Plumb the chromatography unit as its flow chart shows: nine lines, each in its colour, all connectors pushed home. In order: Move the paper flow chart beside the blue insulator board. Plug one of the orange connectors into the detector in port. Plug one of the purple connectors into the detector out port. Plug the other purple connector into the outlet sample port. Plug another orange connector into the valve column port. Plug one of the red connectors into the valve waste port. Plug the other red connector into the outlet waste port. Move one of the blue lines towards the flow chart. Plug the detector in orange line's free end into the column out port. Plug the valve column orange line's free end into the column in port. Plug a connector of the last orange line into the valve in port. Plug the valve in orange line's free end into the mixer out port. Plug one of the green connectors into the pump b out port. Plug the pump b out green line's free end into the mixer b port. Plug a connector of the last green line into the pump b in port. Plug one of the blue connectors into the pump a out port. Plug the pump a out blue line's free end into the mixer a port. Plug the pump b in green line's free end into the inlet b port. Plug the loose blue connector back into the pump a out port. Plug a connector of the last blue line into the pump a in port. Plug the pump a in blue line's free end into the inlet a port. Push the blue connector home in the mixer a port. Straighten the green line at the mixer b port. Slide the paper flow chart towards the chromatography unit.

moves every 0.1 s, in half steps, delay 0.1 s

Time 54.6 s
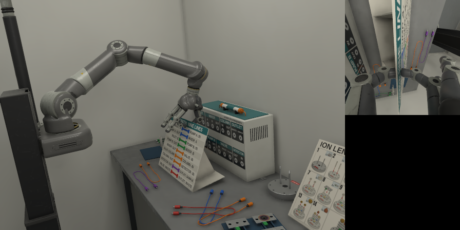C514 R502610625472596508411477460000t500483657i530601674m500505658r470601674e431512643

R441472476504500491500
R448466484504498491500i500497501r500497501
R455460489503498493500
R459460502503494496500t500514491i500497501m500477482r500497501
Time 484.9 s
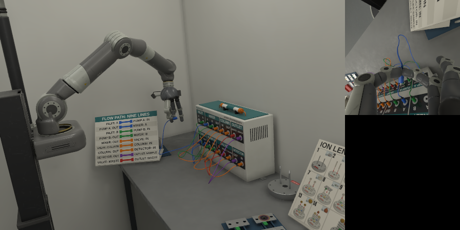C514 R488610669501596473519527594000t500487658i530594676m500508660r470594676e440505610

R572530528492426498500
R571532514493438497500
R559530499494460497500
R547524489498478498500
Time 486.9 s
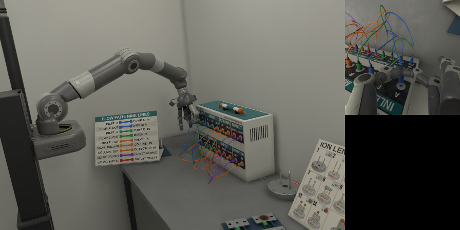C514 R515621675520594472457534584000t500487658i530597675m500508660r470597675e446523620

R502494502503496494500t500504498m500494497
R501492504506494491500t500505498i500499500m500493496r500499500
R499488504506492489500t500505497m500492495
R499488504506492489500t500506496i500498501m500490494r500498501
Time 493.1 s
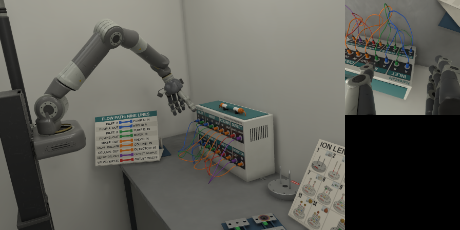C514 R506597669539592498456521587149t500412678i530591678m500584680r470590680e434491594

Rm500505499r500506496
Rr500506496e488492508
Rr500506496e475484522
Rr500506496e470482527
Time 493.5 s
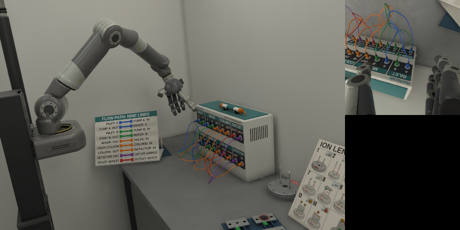C514 R507598669539592498456521587152t500408676i530591678m500591678r470590680e433490595

Rr500506496e472484527
Rr500506496e472484527
Rr500507496e472486529
Re472488527
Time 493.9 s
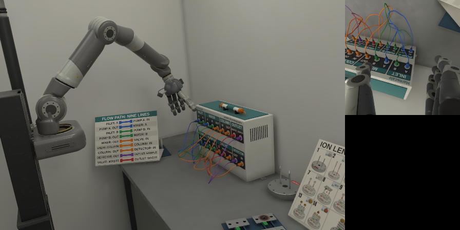C514 R507597669539592498456521587152t500407676i530591678m500591678r470590680e427487601

Re474490528
Re474492528
Re475492526
Re477494526
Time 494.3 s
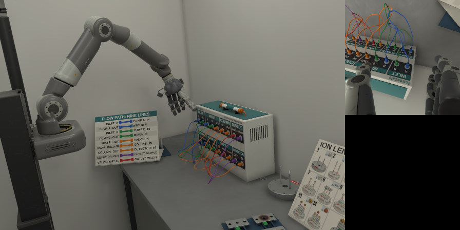C514 R507597669539592498456521587152t500407676i530591678m500591678r470590680e422485607

Re477496526
Re477496526
Rr500506496e477498526
Rt500508500i500492500m500492500r500493498e480498521
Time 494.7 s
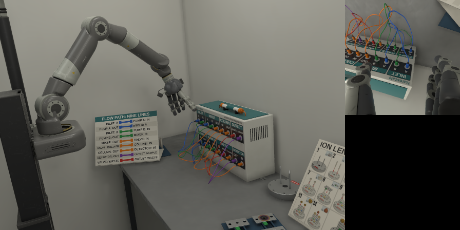C514 R507597669539592498456521587152t500407676i530591678m500591678r470590680e417484613

R500500498502500498500t500513500i500488500m500488500r500489498
R501500496t500512500i500489500m500489500
R502500490505498497500t500509499i500489499m500490499r500495497
R504500489507498493500t500507500i500489500m500489500r500492499
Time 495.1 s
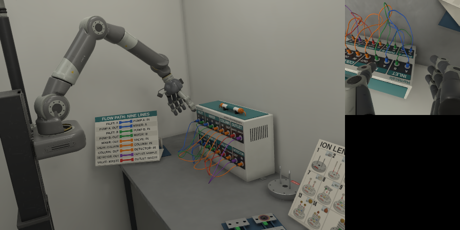C514 R507597669540591499456520588135t500420676i530578678m500578679r470578679e414483615

R503500486508498491500t500507500i500489500m500489500r500490500
R503500484510498490500t500507500i500488500m500488500r500489500
R505500483511498488500t500507500i500488500m500489500r500489500
R508500481511500488500t500507500i500488500m500489500r500489500
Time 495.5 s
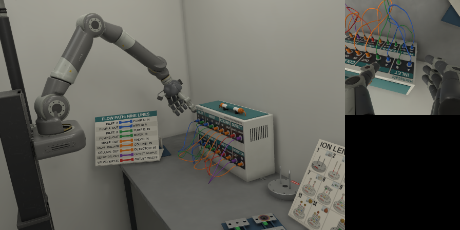C514 R508597666547588506456517588113t500428676i530563678m500564678r470567678e412480613

R506500481512500488500t500508500i500488500m500488500r500489500
R506500481513498486500t500509500i500488500m500488500r500489500
R506500481513498486500t500510500i500488500m500488500r500489500
R506502481511498488500t500510500i500488500m500488500r500488500
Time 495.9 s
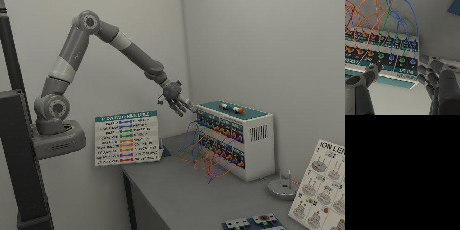C514 R509597662555582515457513589090t500436676i530549678m500550678r470553678e408478611

R505502483511498488500t500510500i500488500m500488500r500488500
R503504482512500488500t500510500i500488500m500488500r500488500
R503504482512500488500t500510500i500488500m500488500r500488500
R505502483511500488500t500511500i500488500m500487500r500487500
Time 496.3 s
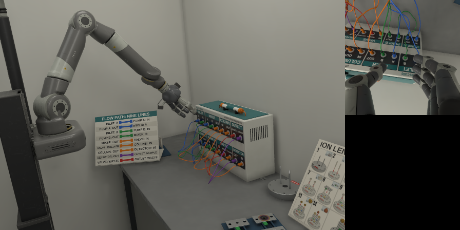C514 R511598658562575522457509590065t500447676i530534678m500535678r470539678e402477616

R509504483511500488500t500512500i500488500m500487500r500487500
R511504484511500488500t500512500i500495500m500493500r500487500
R511508484511502488500t500513500i500494500m500494500r500494500
R511512486511502488500t500513500i500496500m500496500r500494500
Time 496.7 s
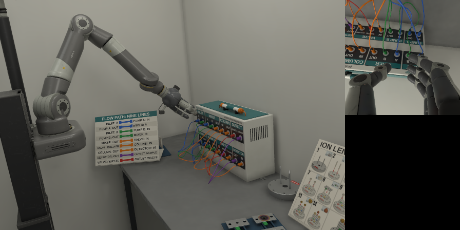C514 R513598655568567528458505591039t500460677i530523678m500523678r470524679e397481626

R512516488509500487500t500514500
R512518488509500487500i500499500r500499500
R512516488508502489500t500508497i500495498m500495498r500494498
R510514490508502491500t500504500i500499500m500500499r500499500
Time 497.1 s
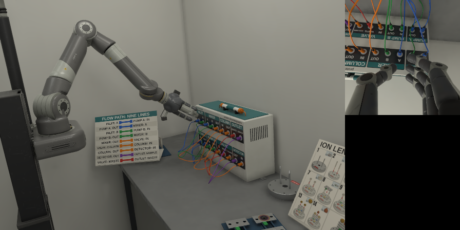C514 R516602652574559532459502591022t500474676i530520678m500519678r470520678e398487634

R508512491505500493500t500507498i500497499m500497499r500496499
R507508493505500495500t500516495i500493498m500493498r500493498
R505506497503500496500t500502500i500500501m500500501r500499500
Rt500497502i500503501m500504501r500503501
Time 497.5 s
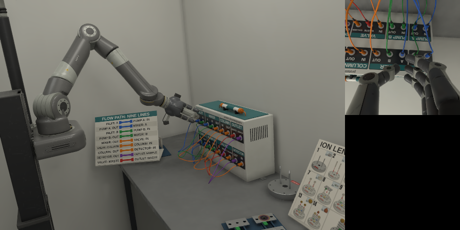C514 R518604650577554534459500591006t500485673i530514677m500514676r470514677e401491638

R500502500500500498500
hold
hold
Rt500499500
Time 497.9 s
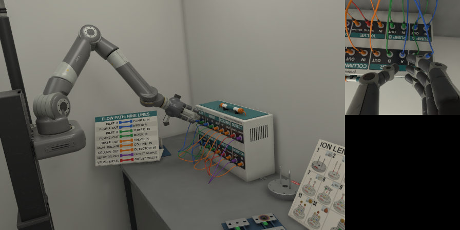C514 R518604650578553534459500591017t500479676i530518678m500519678r470518678e401492639

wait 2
R502506498502498498500t500502499i500499500m500499500r500499500
R506512499503496496500t500509497i500496499m500496499r500496499
R510520500503496494500t500503499i500498500m500499500r500498500
R511526504504496491500t500510496i500495498m500495498r500495498
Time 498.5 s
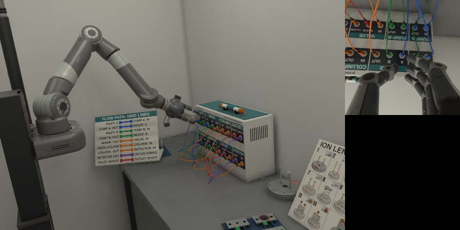C514 R518605650578551536458500591014t500481675i530517678m500518678r470517678e403494640

R513532507504496489500t500497501i500501500m500500501r500501500
R515534505504496491500m500500501
R516530503506496491500i500502501r500502501
R513528505506496491500
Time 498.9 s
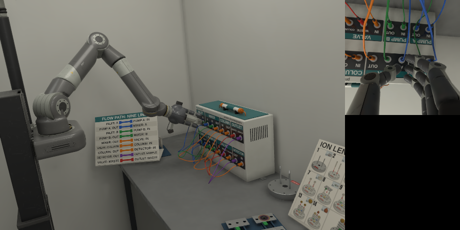C514 R521612652580545540455500589010t500484674i530516677m500517678r470516677e409503644

R509524504t500499501
R507518505500498498500
R506508503
R504506499
